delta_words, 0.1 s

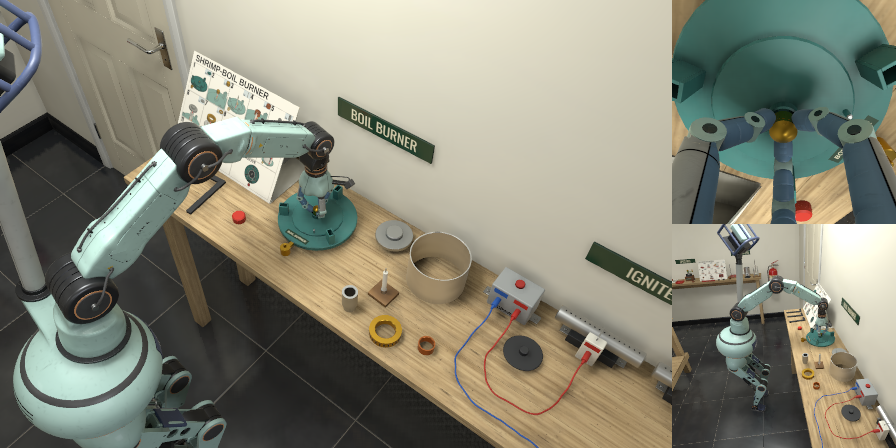R -53 1274 1130, 0 100 -1, -65 -1 -76, 18, tips 0 -17 146, 14 9 146, -15 8 147. Base. Camera 1330, 0 76 64, 100 0 0

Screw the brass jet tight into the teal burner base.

R up 1 tipaway 0 close 2t500499500i501501500m499501500
